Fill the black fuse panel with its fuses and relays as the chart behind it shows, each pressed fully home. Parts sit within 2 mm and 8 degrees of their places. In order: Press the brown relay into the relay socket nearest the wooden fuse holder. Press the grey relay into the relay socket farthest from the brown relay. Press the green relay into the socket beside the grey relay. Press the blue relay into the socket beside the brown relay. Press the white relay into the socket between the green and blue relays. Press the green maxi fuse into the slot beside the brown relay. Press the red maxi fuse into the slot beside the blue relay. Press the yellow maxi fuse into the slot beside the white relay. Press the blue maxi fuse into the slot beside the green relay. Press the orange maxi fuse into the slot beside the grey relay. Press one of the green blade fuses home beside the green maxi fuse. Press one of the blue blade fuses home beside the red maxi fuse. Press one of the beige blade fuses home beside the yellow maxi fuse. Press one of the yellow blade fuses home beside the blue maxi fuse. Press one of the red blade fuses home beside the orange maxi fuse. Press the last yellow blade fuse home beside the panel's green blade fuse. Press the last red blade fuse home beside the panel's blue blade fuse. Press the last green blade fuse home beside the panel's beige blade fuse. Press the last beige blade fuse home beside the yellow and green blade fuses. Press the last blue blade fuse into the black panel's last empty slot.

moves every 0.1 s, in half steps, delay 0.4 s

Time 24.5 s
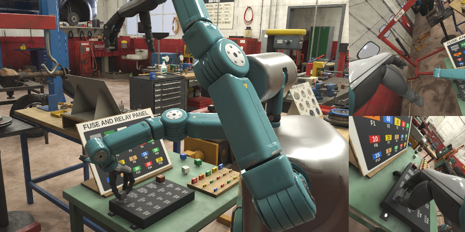C515 R455645520501600502566498575022t515527624i525563625m506564625e503581523 L472512471491600502598510481096t515512623i521394624m504394625e526521427

R503520500
R503524500
R503528500
R503532500
R504534499
R504528499
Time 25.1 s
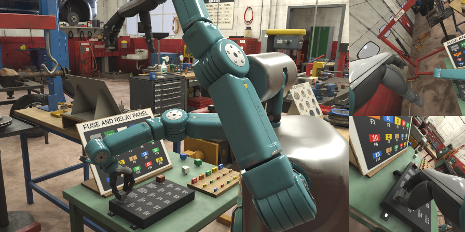C515 R455646520501600502566498575021t516527624i523563625m507564625e503582524 L472511471490600502598510481096t515512623i521394624m504394625e526521427

hold
hold
hold
R501516502t501518495i499491497m499492497
R498506504t501500500i500499500m500499500
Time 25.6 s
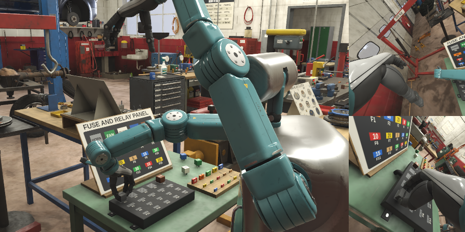C515 R455647520500600502566498575021t516527624i523563625m507563624e503583524 L472511471490600502598510481096t515512623i521394624m504394625e526521427

R498502504t500499500i500501500m500501500
R498498504t500499500i500502500m500502500
R502482506t500499500i500502500m500502500
R508468514500496500500t501499500i500503500m500503500
R529468541500486500500t500496500i500507500m500506500e520452565
R552482569500476500500t500499500i500504500m500504501e537440598
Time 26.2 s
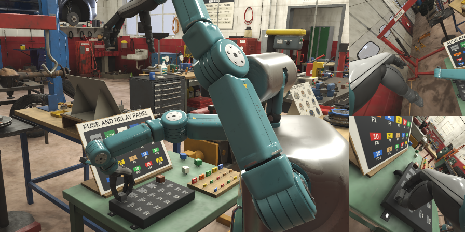C515 R455647520501600502566498575025t516524624i523564625m507564625e503583523 L472512471491600502598510481096t515512623i521394624m504394625e526521427

R567492585499472498500t500497500i500506500m500506501e552448611
R569498588499470498500t500498500m499504500
R568500589499470498500m499503500
R568500589500470497500
R571500590502470499500
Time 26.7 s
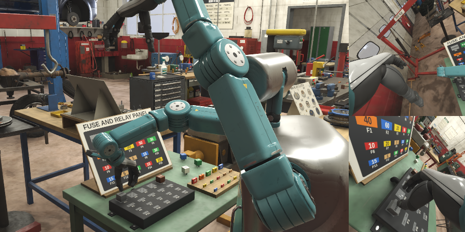C515 R460642529501600502558498581035t516521624i523571625m507570625e507574536 L471511471491600502598510481096t515512623i521394624m504394625e527521427

R569500588500470500500e593486580
R569500591499470498500e600490572
R568500589499470498500e609504568
R569500588500470500500e623526563
R569500588502470499500e631538554
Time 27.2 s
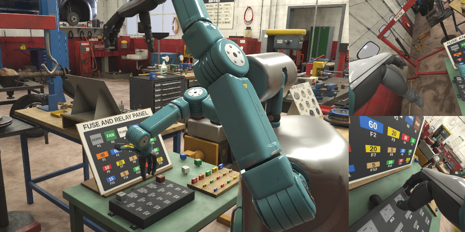C515 R480641555500600502531498595040t516519624i523574625m506574625e531567567 L471512471491600502598510481096t515512623i521394624m504394625e526521427

R568500589502470499500e639550540
R568500589500468500500e642556525
R570500590500470500500
R570500590502470499500
R569500591502470499500
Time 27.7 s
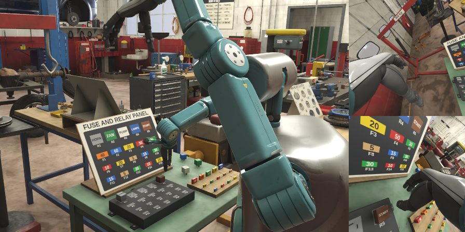C515 R498641578500600502504498600040t516519624i523574625m506574625e564574582 L471512471491600502598510481096t515512623i521394624m504394625e527521427

R569500591500468500500
R569500591500468500500
R569504588500470500500
R562520581503472500500
R552536569503476500500
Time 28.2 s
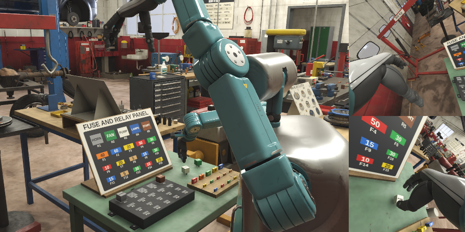C515 R516641602500600502476498597040t516519624i523574625m506574625e598587580 L471512471491600502598510481096t515512623i521394624m504394625e526521427

R533544543500486500500
R513542518500494500500
R502524503
hold
hold
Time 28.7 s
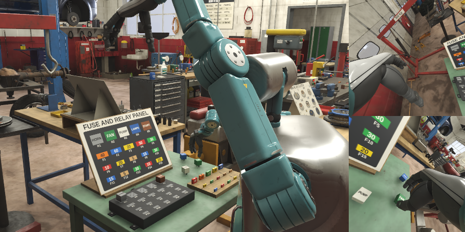C515 R531645621499600502454498589040t516519624i523574625m506574625e612591574 L472512471491600502598510481096t515512623i521394624m504394625e526521427

hold
R498508501e497508500
R498516501t500503500i501497500m500497500
R498518501t500506500i501495500m500495500
R498518501i500495500m500495500
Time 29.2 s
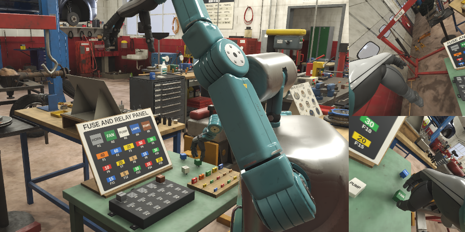C515 R533650623499600502452498588040t516519624i523574625m506574625e612591574 L471512471491600502598510481096t515512623i521394624m504394625e527521427

R500512500t499505500i500495500m500495500
R500506500t499504500i500495500m500495500
Rt500504500i500495500m500495500
R500502500t500499500i500494500m501500500
Rt501511497i499495498m500495498
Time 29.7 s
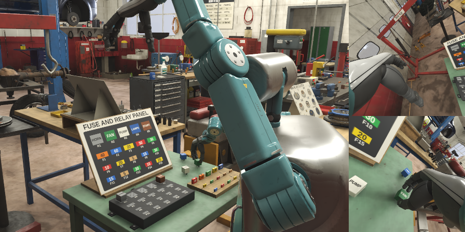C515 R532654624499600502452498588030t516524624i524569625m506569625e611592574 L471512471491600502598510481096t515512623i521394624m504394625e527521427

R500498500t502524492i498490496m499490495
R499482498t504534486i497486494m499485493
R498462497t504532488i498485495
R490436487500498500500i498484495
R479420473500496500500e500498500
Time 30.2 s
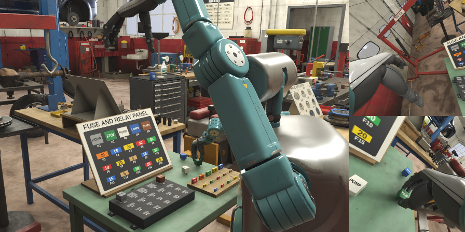C515 R532654624499600502452498588024t515526624i524565625m507566625e611592574 L471512471491600502598510481096t515512623i521394624m504394625e526521427

R465426451500494500500e489498506
R451446432500494500500e478492511
R440472420500492500500e466488518
R435490414499490498500e459486521
R434500412499490498500
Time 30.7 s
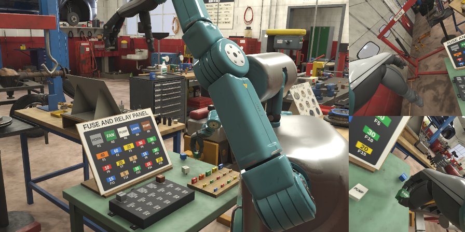C515 R529640620499600502450497587022t515528624i524565625m507565624e611591574 L472512471491600502598510481096t515512623i521394624m504394625e527521427

R434500412500490500500
R436502413500490500500
R436500413498492501500
R435502411498492501500
R434500412500490500500
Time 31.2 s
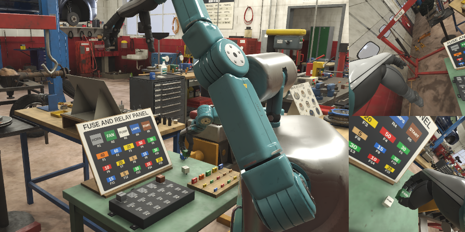C515 R513635598500600502444498583022t515528624i524565625m507565624e600586579 L471512471491600502598510481096t515512623i521394624m504394625e527521427

R434500412499490498500
R434500412499490498500e399466499
R436500413498490501500
R436498413498490501500
R435500411500490500500
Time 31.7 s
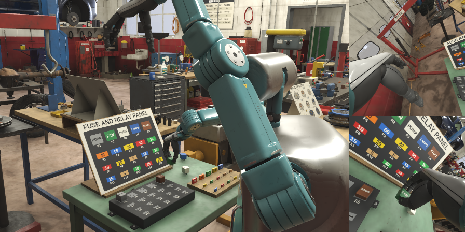C515 R498635577499600503438497578022t515528624i524565625m507565624e583581583 L471512471490600502598510481096t515512623i521394624m504394625e527521427

R435502411500490500500e395478464
R435500414500490500500e400480458
R436502416498492501500e407486453
R441516419498492501500e414498450
R448528429500492500500
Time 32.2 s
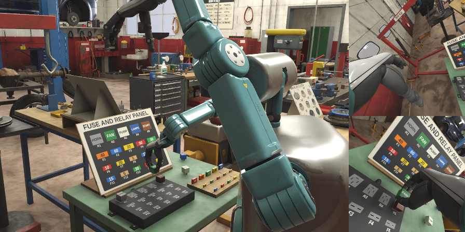C515 R481635554499600502431498572022t515528624i524565625m507565624e555573580 L472512471490600502598510481096t515512623i521394624m504394625e527521427

R468536454500494500500
R485536481
R498524497
hold
R500500500
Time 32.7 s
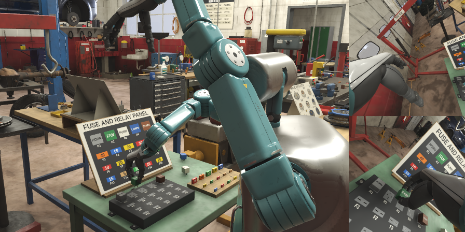C515 R465639532500600502426498567022t515528624i524565625m507565624e531571567 L471512471491600502598510481096t515512623i521394624m504394625e527521427

hold
hold
R498500501
R498502501
R500508500
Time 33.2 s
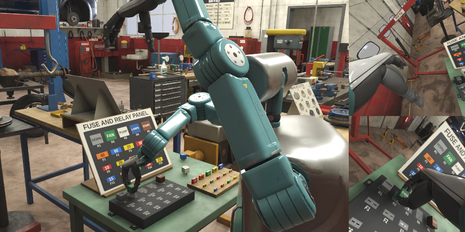C515 R463644530499600502425498566022t515528624i524565625m507565624e528574565 L471512471491600502598510481096t515512623i521394624m504394625e527521427

R500514500
hold
hold
hold
R503510500t503532486m499485494
R503518500
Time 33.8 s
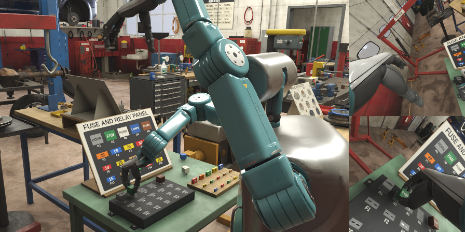C515 R463645530499600502425498566022t515528624i524565625m507565624e528575565 L471512471491600502598510481096t515512623i521394624m504394625e527521427

R503524500t503533486i498483494
R503528500
R506532501
R506536501
R506536501
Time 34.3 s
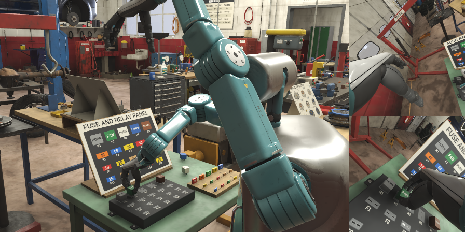C515 R463646530498600502425498566021t515529623i524565625m507565624e528576565 L472511471490600502598510481096t515512623i521394624m504394625e527521427

hold
hold
R501518502t502517495i499491498m499492497e495498496
R497506502t500499500i500499500m500499500
R497504502i500501500m500501500
R497500502t500499500i500502500m500502500
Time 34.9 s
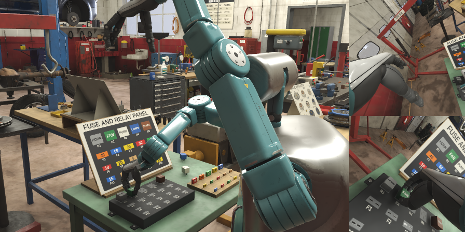C515 R463648530497600502425497566021t514529623i524565625m506565624e528577565 L472511471490600502598510481096t515512623i521394624m504394625e526521427

R501484504i500503500m500503500
R505468514501502502500t500499500i500503500m500503500
R519468541500506500500t500496500i500505500m500505501
R533482573500510500500t501497500m500503501
R543492593500512500500t501496500i500505500m500504500e573496547
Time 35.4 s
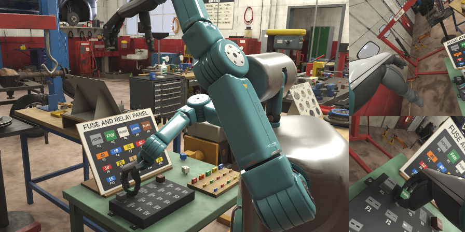C515 R462647530499600502425499566027t514524624i524566625m506567624e528575565 L471512471491600502598510481096t515512623i521394624m504394625e526521427

R547498598500514500500m500503500e578500544
R547498598500514500500e580506540
R547500598500514500500e581510534
R545500599500512500500e581510527
R547500598500512500500
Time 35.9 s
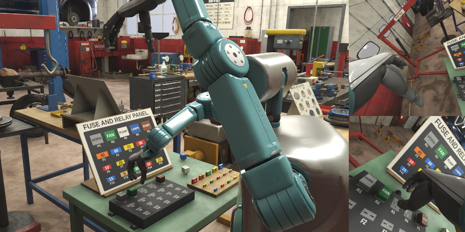C515 R470642546499600502430498571037t515521624i524573625m506572625e543573575 L471512472491600502598510481096t515512623i521394624m504394625e526521427

R547500598502514499500
R545498599502514499500
R545500599500514500500
R547500598500514500500
R547500598500514500500
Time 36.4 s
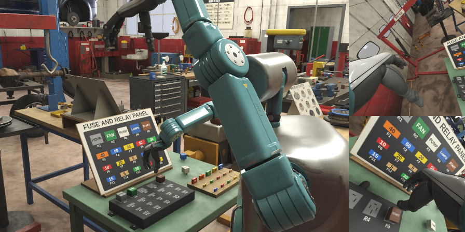C515 R481642569499600502438498578039t515520624i524574625m506574625e561576581 L471512471491600502598510481096t515512623i521394624m504394625e526521427

R547500598500514500500
R547500598502514499500
R545500599502512499500
R545500599500512500500
R547500598501514502500
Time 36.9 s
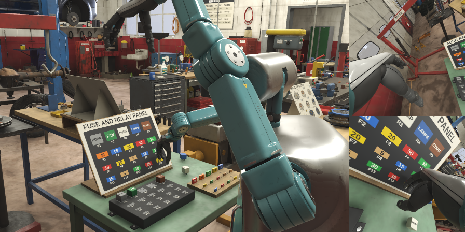C515 R494641598499600501450498586039t515520624i524574625m506574625e580581583 L471512471491600502598510481096t515512623i521394624m504394625e526521427

R547500598501514502500
R545502596502514499500
R540518590502512499500
R534534575503510500500
R522542546501506502500
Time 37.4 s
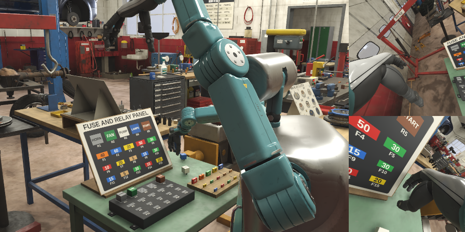C515 R506641624499600502460498592039t515520624i524574625m506574625e587582583 L471512471491600502598510481096t515512623i521394624m504394625e526521427

R509538518
R502524503
hold
hold
hold
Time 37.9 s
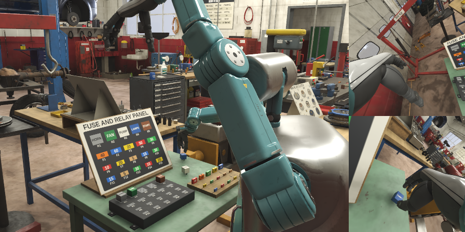C515 R515648642499600502468498595039t515520624i524574625m506574625e585582583 L471512471491600502598510481096t515512623i521394624m504394625e527521427

R498508501
R497514502t500502500i500498500m500498500
R497518500t500505500i500496500m500495500
R500518500i500496500
R500512500i500496500m500495500
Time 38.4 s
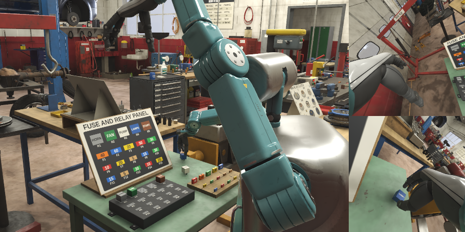C515 R515650642499600502468498595039t515520624i524574625m506574625e584582583 L471512471491600502598510481096t515512623i521394624m504394625e527521427

R500506500t500503500i500496500m500495500
Ri500496500m500495500
R500502500t500503500i500496500m500495500
Rt500498500i500496500m500501500
R500498500t500499500i499500500m500499500
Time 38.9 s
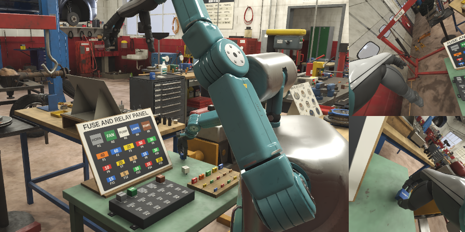C515 R514654642499600502468498595028t515525624i524568625m506567625e583583583 L471512471491600502598510481096t515512623i521394624m504394625e527521427

R500482500t501512498i499496499m500494498
R499458498500498500500t502526492i498490497m499488495
R497430490500490500500t503533488i498484495m499484493
R493412480500478500500
R488426464499460498500t503531488i498483494m499483493
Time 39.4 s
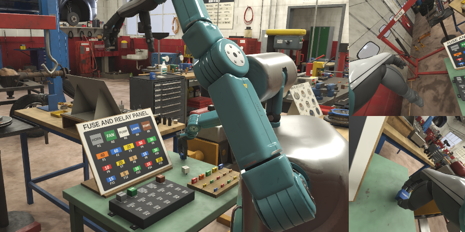C515 R514654642499600502468498595027t515524624i524565625m506565625e583583583 L471512471491600502598510481096t515512623i521394624m504394625e526521427

R483452450499444498500
R479476443500436500500
R479492443500434500500
R479500443500434500500
R476502443500434500500
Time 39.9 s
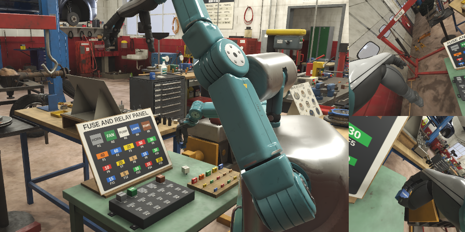C515 R512637637499600502449498586022t515527624i524565625m505564625e590582582 L471512471491600502598510481096t515512623i521394624m504394625e527521427

R478502444497434500500
R479502443497434500500
R479502443499436498500
R478502441500434500500
R478502441498434501500
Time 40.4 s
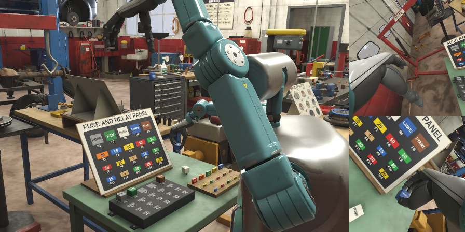C515 R506635620499600502407498537022t515527624i524564625m505563625e594582581 L471512471491600502598510481096t515512623i521394624m504394625e526521427

R478500444497434500500
R478500444499434498500
R479500443500434500500
R479502443500434500500
R479500443500434500500e441488502
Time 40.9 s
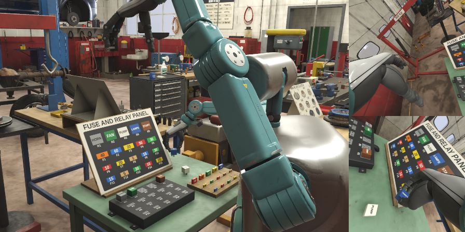C515 R501635605498600500402498478022t515527624i524564625m505563625e588581582 L471512471491600502598510481096t515512623i521394624m504394625e527521427

R476500443500436500500
R478498444500436500500
R479502443500434497500t502532488
R479500443500434497500
R479502443499436498500
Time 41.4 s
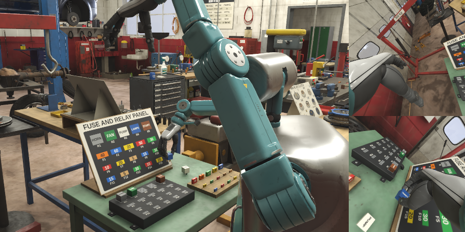C515 R496635591498600499428498431022t515527624i524564625m505563625e577580583 L471512471491600502598510481096t515512623i521394624m504394625e527521427

R478502441500436500500e428490482
R478500441500436500500
R478498444500434500500
R479500443499434498500
R478502441500436500500
